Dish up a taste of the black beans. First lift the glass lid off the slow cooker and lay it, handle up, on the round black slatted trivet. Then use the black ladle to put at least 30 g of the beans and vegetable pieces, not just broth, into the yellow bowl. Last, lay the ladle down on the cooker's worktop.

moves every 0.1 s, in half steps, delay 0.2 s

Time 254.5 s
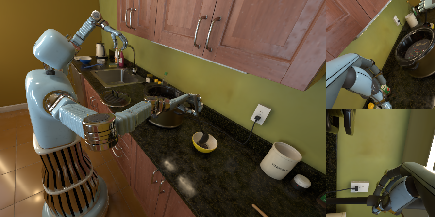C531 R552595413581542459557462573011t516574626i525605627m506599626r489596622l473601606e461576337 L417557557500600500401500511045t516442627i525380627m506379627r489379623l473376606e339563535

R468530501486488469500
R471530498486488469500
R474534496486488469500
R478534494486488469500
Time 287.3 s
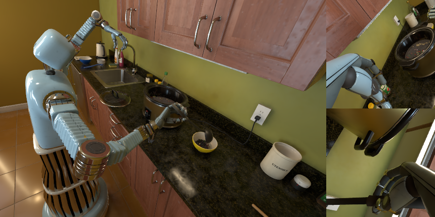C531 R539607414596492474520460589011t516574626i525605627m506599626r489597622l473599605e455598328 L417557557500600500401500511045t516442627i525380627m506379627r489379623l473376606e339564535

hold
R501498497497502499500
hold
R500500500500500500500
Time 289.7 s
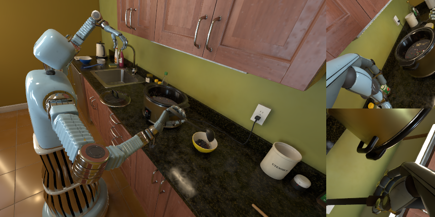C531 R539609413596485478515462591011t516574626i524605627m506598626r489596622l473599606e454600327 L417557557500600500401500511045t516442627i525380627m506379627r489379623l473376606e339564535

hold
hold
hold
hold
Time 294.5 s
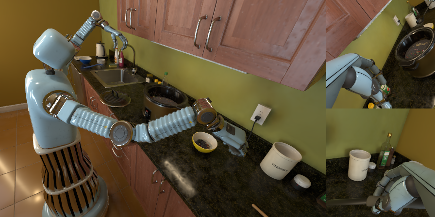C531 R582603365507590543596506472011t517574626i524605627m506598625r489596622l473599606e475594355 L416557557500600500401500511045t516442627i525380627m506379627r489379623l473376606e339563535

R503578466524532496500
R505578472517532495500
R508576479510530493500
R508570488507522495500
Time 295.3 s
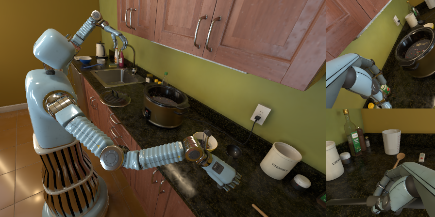C531 R585635355531573561579515441011t517574626i524605627m506598625r489596622l473599606e467617347 L417557557500600500401500511045t516442627i525380627m506379627r489379623l473376606e339563535

R498528501
R498526501
R500524500
R499526498
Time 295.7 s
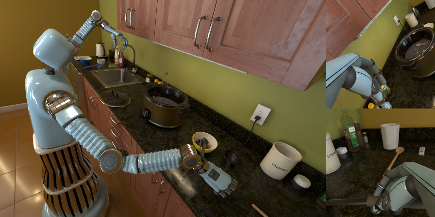C531 R585645355532573560579515440011t517574626i524605627m506598625r489596622l473599606e466622348 L417557557500600500401500511045t516442627i525380627m506379627r489379623l473376606e339563535

R500526500
R500524500t502511496i499486496r500501500
R498522501t501508497i499488497m500498498
R498514501
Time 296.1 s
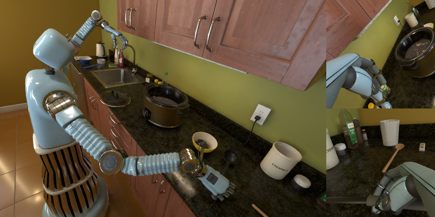C531 R586650355533572561579515440012t517574626i524605627m506598626r489596622l473599606e465625349 L417557557500600500401500511045t516442627i525380627m506379627r489379623l473376606e339563535

Rt502509497
Ri498489498
hold
hold
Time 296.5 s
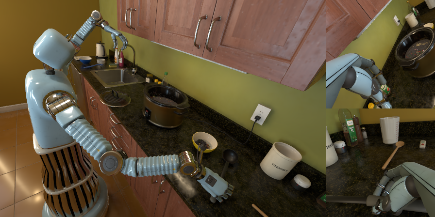C531 R585653355533572561579515440012t516573626i525605627m506599626r489597622l473599606e465626349 L417557557500600500401500511045t516442627i525380627m506379627r489379623l473376606e339563535

hold
hold
hold
Rt501505499i499494499m500499499
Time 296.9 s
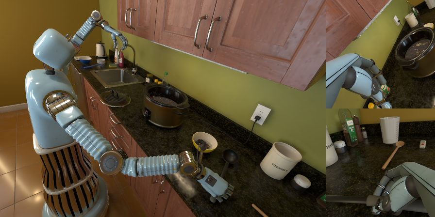C531 R585653355533572561579515440012t516573626i525605627m506599626r489597622l473599606e465626349 L417557557500600500401500511045t516442627i525380627m506379627r489379623l473376606e339563535

Rt500501500i500499500m500500499
Rt500498500i500502500m500502500r500502500l500502500
Rt500496500i500504500m500504500r500505500l500505500
Rt500494501i500509500m500508500r500514500l500512501
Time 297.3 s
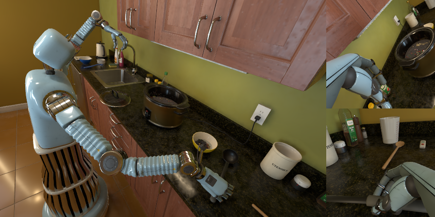C531 R585653355533572561579515440013t516573627i525605627m506599626r489597622l473599606e465626349 L417557557500600500401500511045t516442627i525380627m506379627r489379623l473376606e339563535

Rt500483500i500519500m500519501r500522500l500518500
Rt500489501i500512500m500520501l500516499
Rt500490500m500519500r500508501l500512499
Ri500499500m500506500r500507500l500507500
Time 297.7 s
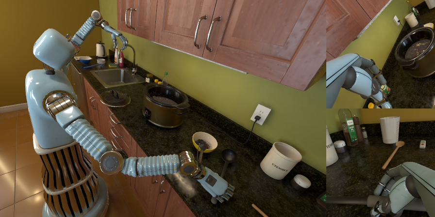C531 R586653355532573561579515440032t516565627i525616627m507609627r489611622l473612607e465626349 L417557557500600500401500511045t516442627i525380627m506379627r489379623l473376606e339563535

Rt500498499m500499500r500506500
Rt501503498r500507500
Rr500505500
Rt500502500
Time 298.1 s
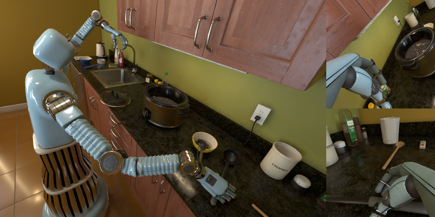C531 R585653355533573560579515440053t516554628i525622627m507624627r489621622l473624606e465626349 L416557558500600500401500511045t516442627i525380627m506379627r489379623l473376606e339563535

hold
hold
Rr499501500
hold
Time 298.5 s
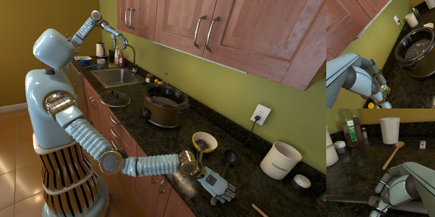C531 R585653355533573560579515440048t516557628i525622627m507622627r489624622l473625606e465626349 L416557558500600500401500511045t516442627i525380627m506379627r489379623l473376606e339564535

Rr499500501
R499502498
hold
R499502498r500499500
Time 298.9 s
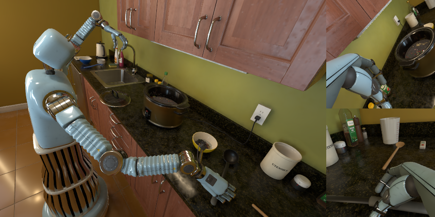C531 R586653355533573560579515440049t516557628i525622627m507622627r489624622l473625606e465626349 L416557558500600500401500511045t516442627i525380627m506379627r489379623l473376606e339563535

R500500500
Rr500499500
R500498500
R500490500r500499500
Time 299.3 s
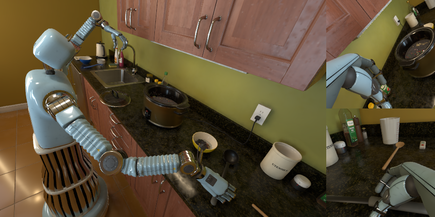C531 R586653355532573560579515440049t516557628i525622627m507622627r489624622l473625606e465626349 L417557557500600500401500511045t516442627i525380627m506379627r489379623l473376606e339564535

R500476500
R497460499
R497442499e504472485
R493430499
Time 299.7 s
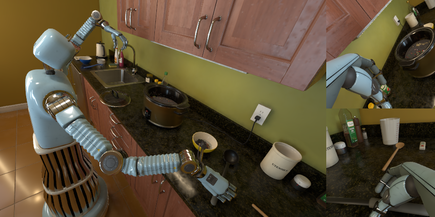C531 R586651355532573560579515440049t516557628i525622627m507622627r489623622l473625606e465625349 L417557557500600500401500511045t516442627i525380627m506379627r489379623l473376606e339563535

R481424495
R466422493
R457420491
R451422489
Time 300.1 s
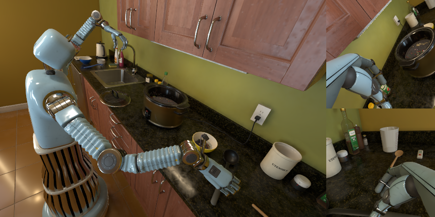C531 R584636354533573560578515440049t516557628i525622627m507622627r489623622l473625606e465619345 L417557558500600500401500511045t516442627i525380627m506379627r489379623l473376606e339564535

R452424490
R457436492501498502500
R469456494
R483476496
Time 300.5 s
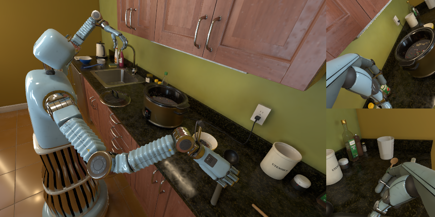C531 R573619352533573560578514439049t516557628i525622627m507622627r489623622l473625606e461614336 L417557557500600500401500511045t516442627i525380627m506379627r489379623l473376606e339564535

R495490498
hold
hold
R498500501
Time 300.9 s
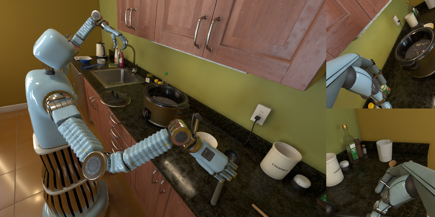C531 R569613351532573561579515440049t516557628i525622627m507622627r489623622l473625606e459612334 L417557557500600500401500511045t516442627i525380627m506379627r489379623l473376606e339564535

hold
hold
hold
hold
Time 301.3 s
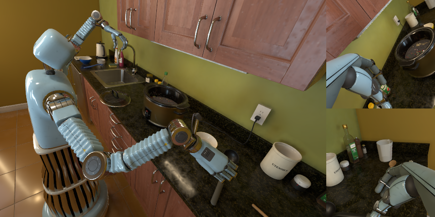C531 R569613351532573561579515440049t516557628i525622627m507622627r489623622l473625606e459612334 L416557557500600500401500511045t516442627i525380627m506379627r489379623l473376606e339564535

hold
hold
hold
hold
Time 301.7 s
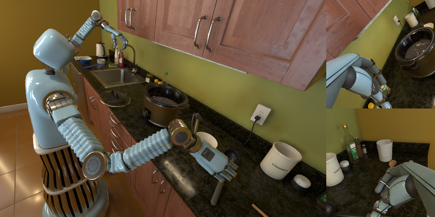C531 R569613351532573561579515440049t516557628i525622627m507622627r489623622l473625606e459612334 L416557557500600500401500511045t516442627i525380627m506379627r489379623l473376606e339564535

hold
hold
hold
hold
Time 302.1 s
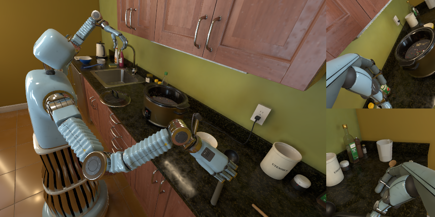C531 R569613351532573561579515440049t516557628i525622627m507622627r489623622l473625606e459612334 L417557557500600500401500511045t516442627i525380627m506379627r489379623l473376606e339564535

hold
hold
hold
hold
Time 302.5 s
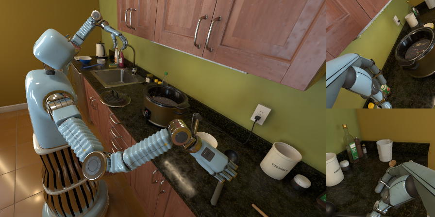C531 R569613351532573561579515440049t516557628i525622627m507622627r489623622l473625606e459612334 L417557557500600500401500511045t516442627i525380627m506379627r489379623l473376606e339564535

hold
hold
hold
hold
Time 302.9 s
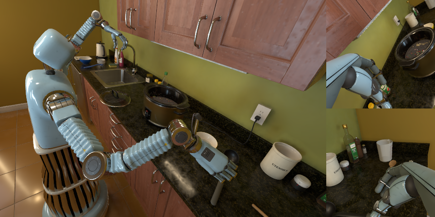C531 R569613351532573561579515440049t516557628i525622627m507622627r489623622l473625606e459612334 L417557557500600500401500511045t516442627i525380627m506379627r489379623l473376606e339564535

done
